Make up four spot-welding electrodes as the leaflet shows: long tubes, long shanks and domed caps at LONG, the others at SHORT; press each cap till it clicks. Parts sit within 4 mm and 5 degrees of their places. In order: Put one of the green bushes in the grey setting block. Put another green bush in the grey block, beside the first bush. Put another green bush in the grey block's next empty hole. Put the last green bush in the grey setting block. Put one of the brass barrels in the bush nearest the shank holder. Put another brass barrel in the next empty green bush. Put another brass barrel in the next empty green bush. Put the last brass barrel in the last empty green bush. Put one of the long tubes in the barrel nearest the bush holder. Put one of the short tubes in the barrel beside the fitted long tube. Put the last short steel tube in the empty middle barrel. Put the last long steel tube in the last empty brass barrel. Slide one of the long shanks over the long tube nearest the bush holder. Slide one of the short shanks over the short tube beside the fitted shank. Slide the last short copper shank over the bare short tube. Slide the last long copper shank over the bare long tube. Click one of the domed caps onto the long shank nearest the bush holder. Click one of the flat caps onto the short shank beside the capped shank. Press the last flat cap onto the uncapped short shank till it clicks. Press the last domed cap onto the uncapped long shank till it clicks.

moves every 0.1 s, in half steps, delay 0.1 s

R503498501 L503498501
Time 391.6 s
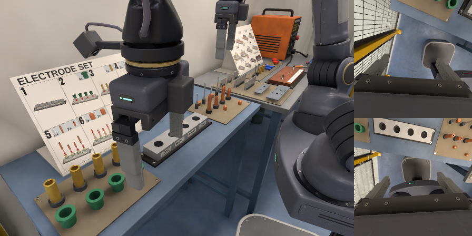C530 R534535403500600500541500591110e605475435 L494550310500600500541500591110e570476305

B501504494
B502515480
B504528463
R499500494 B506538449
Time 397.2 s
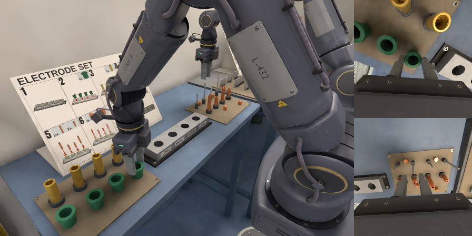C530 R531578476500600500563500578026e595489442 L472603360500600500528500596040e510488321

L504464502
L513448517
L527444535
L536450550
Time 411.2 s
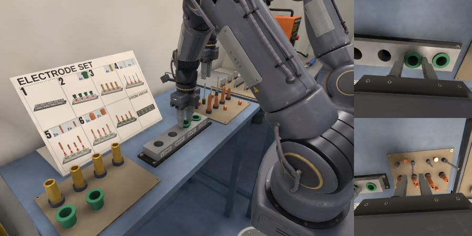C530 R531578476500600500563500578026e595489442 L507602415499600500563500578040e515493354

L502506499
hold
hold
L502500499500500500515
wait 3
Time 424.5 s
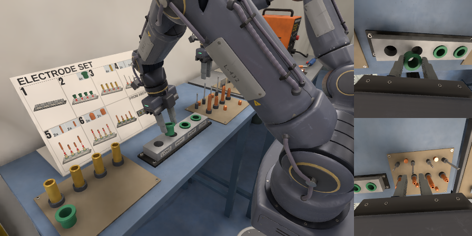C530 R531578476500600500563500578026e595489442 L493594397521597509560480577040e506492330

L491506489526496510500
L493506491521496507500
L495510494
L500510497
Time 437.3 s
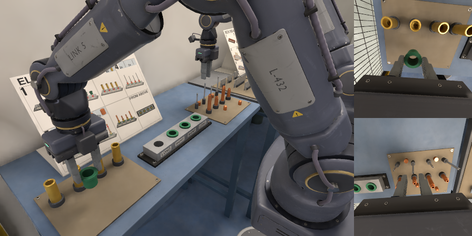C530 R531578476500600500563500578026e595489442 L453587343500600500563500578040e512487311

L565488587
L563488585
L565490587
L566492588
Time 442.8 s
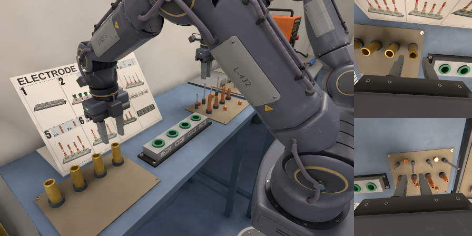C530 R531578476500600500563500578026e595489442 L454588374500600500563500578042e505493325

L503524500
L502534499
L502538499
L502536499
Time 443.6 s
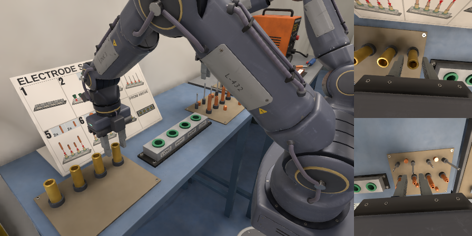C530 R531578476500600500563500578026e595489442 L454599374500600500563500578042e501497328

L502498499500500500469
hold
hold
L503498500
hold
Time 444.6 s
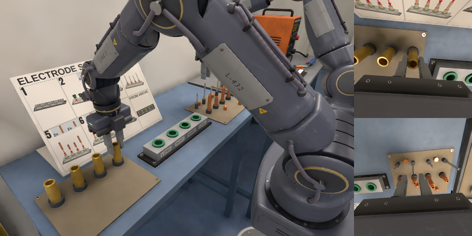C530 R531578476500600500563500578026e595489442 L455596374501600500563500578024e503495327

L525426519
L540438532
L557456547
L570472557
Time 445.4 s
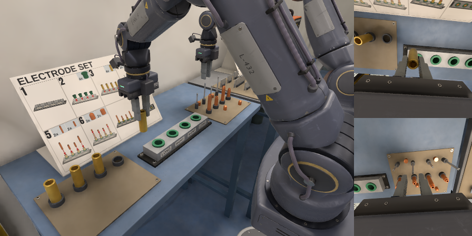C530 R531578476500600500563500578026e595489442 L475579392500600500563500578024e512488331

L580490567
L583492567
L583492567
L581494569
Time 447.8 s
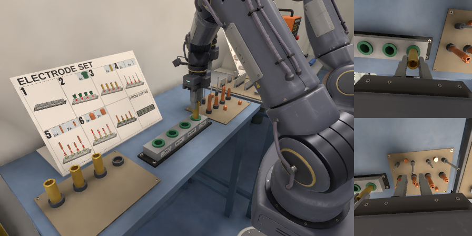C530 R531578476500600500563500578026e595489442 L518591428501600500563500578024e521493361

L500526497e491514512
L500524497e494512512
L500520497e496510511
L500512497e496508508
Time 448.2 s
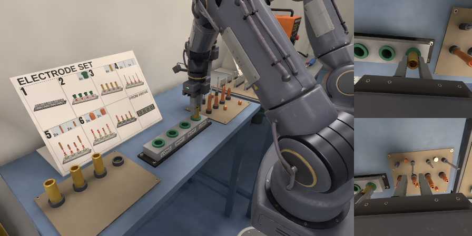C530 R531578476500600500563500578026e595489442 L518596428501600500563500578024e520495362

Le498504504
hold
hold
L500498497498500501517
hold
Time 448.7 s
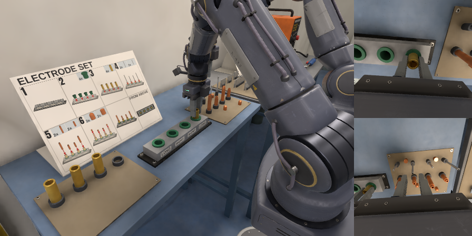C530 R531578476500600500563500578026e595489442 L518598428500600500563500578024e520496363

hold
hold
hold
hold
L502490499
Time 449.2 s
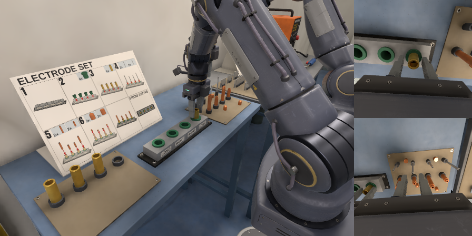C530 R531578476500600500563500578026e595489442 L517598428500600499563501578041e520496363

L502474499
L499452496
L495432491
L482430481
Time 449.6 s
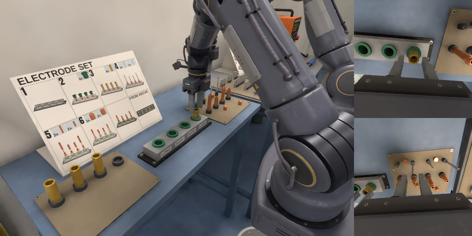C530 R531578476500600500563500578026e595489442 L517591428500600499563500578041e521493361

L465446464
L448462449
L438474439
L433486436500500500500
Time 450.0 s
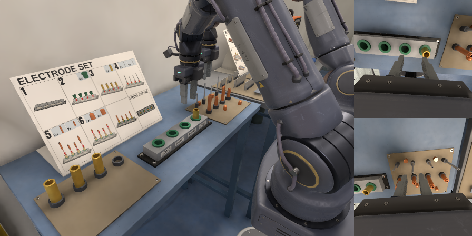C530 R531578476500600500563500578026e595489442 L507579418500600500563500578041e520487348

L426492431
L428496430
L426496428
L426498431
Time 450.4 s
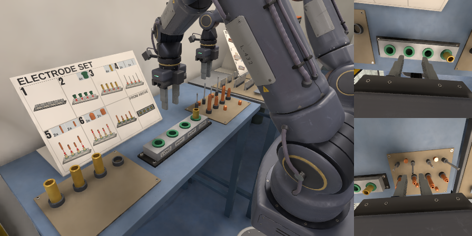C530 R531578476500600500563500578026e595489442 L492578405500600500563500578041e517486339

L425498429
L429498431
L428498430e481508462
L425498429
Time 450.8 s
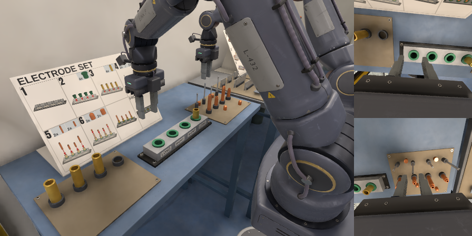C530 R531578476500600500563500578026e595489442 L475578389500600500563500578041e514486330

L426498431
L425500429
L426506431
L430516433
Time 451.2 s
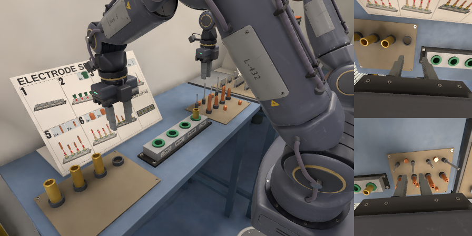C530 R531578476500600500563500578026e595489442 L459578374500600500563500578041e510488323

L433526436
L449532451
L469536471
L490526490
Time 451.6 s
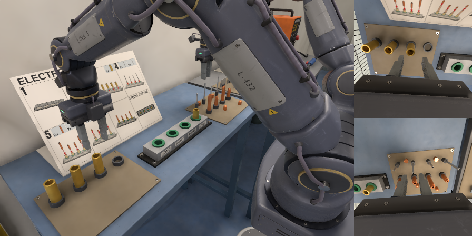C530 R531578476500600500563500578026e595489442 L445586362501600500563500578041e503494320

L500510497
hold
L502498499
hold
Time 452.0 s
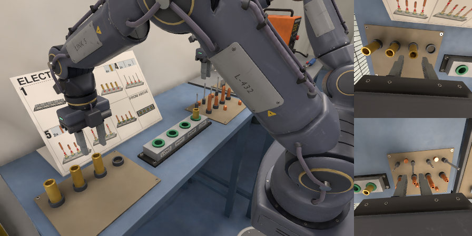C530 R531578476500600500563500578026e595489442 L445587361500600500563500578041e503495321

L503506500
L503518500
L503530500
L503538500
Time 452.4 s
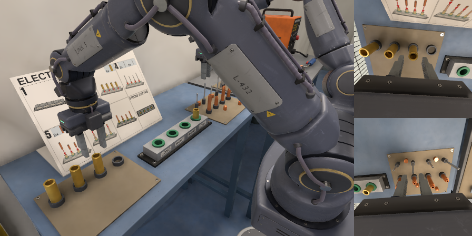C530 R531578476500600500563500578026e595489442 L445591362500600500563500578041e501496321

L502536499
L502532499
L502522499
hold
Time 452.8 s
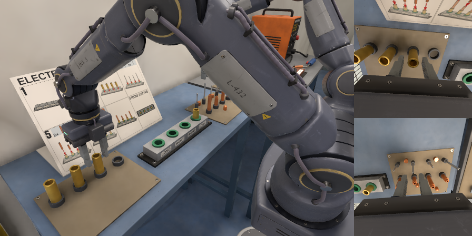C530 R531578476500600500563500578026e595489442 L445599361500600499563500578041e499499322

L503500500
L503498500500500500469
hold
hold
hold
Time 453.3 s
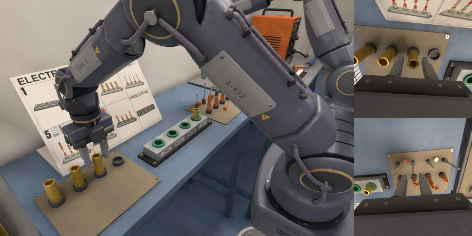C530 R531578476500600500563500578026e595489442 L445599361500600499563500578041e499499322

hold
hold
L502496499
L502480499
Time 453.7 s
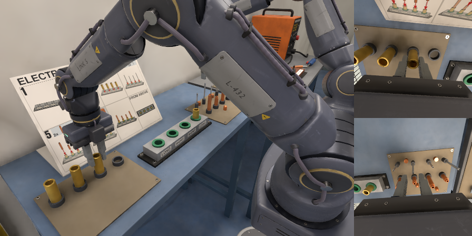C530 R531578476500600500563500578026e595489442 L445599362500600499563500578024e499499323

L504460502
L512438509
L523426517
L540436532
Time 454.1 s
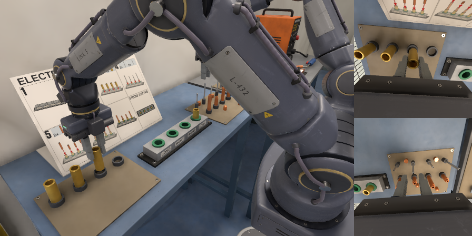C530 R531578476500600500563500578026e595489442 L446589363500600500563500578024e504494321

L554456544
L566470555
L575476564
L582484566
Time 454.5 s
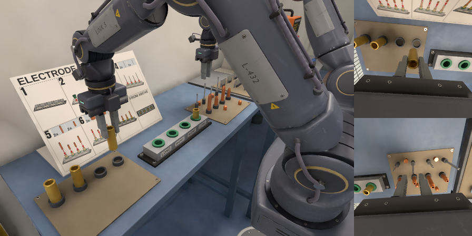C530 R531578476500600500563500578026e595489442 L456581371500600499563500578024e509489323

L580488564
L581490569
L581490569
L580492567e509498528
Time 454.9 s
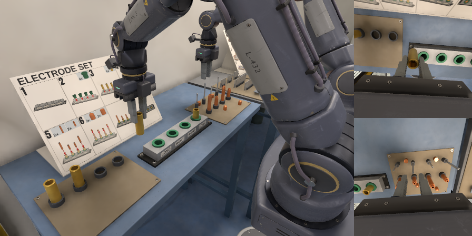C530 R531578476500600500563500578026e595489442 L476578388500600499563501578024e515486330

L582492566
L579494565
L579498565
L579508565
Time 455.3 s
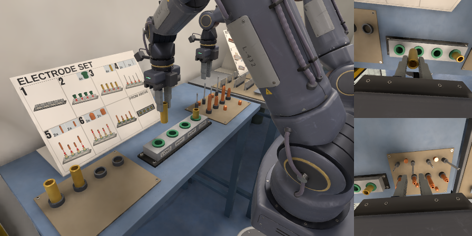C530 R531578476500600500563500578026e595489442 L491577401500600499563501578024e517485335

L572518560
L548526539
L523528517
L509518505
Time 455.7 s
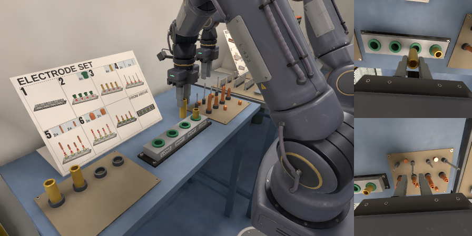C530 R531578476500600500563500578026e595489442 L506582415500600499563501578024e519488347

hold
hold
hold
L500510497
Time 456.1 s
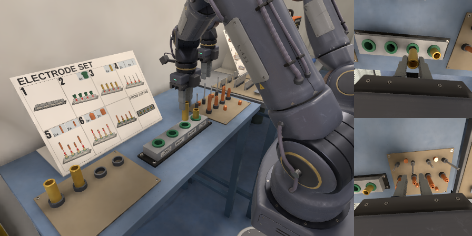C530 R531578476500600500563500578026e595489442 L507584415500600499563500578024e519488347

L502524496
L501524494
L500516497
L502516499
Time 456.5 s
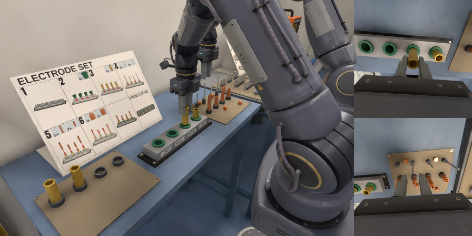C530 R531578476500600500563500578026e595489442 L507589415500600499563500578024e518489349

L502520499
L500524497
L500526497
L502526499
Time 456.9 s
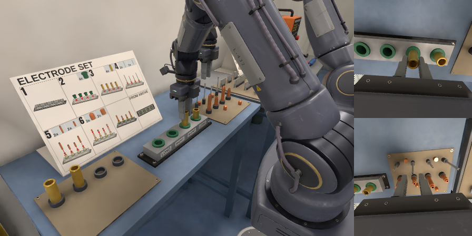C530 R531578476500600500563500578026e595489442 L507594415500600499563500578024e517490351

L502522499
L502510499
hold
hold
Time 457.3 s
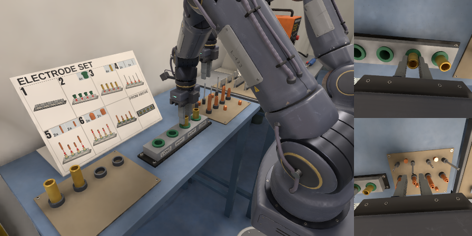C530 R531578476500600500563500578026e595489442 L507598415500600499563500578024e516492353

L502498499
hold
hold
L502498499
hold
hold
L502500499501500502517
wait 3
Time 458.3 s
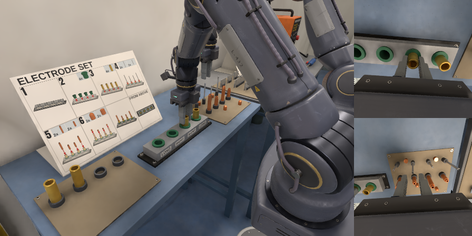C530 R531578476500600500563500578026e595489442 L507598415499600500563501578029e516492353

hold
hold
L500488497
L500468497
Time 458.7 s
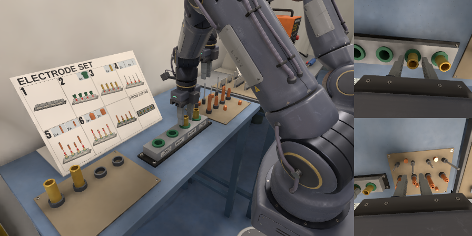C530 R531578476500600500563500578026e595489442 L507598415500600500563501578041e516492353

L498446494
L491428489
L476430476
L457448458
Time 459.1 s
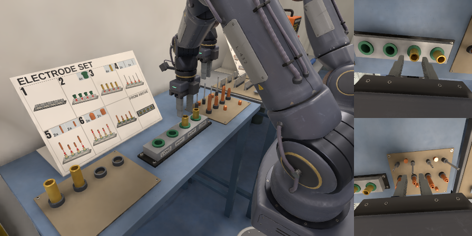C530 R531578476500600500563500578026e595489442 L505586413499600500563500578041e519487345

L439466441
L430480433
L421488427
L421494427e480504455
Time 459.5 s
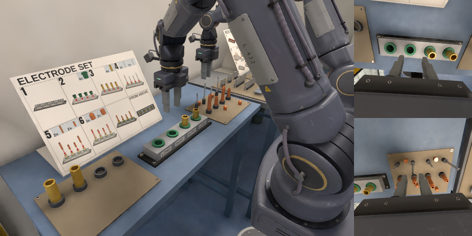C530 R531578476500600500563500578026e595489442 L491579400500600500563500578041e517485334

L420498426
L420498423500500500500
L421498425
L421500427
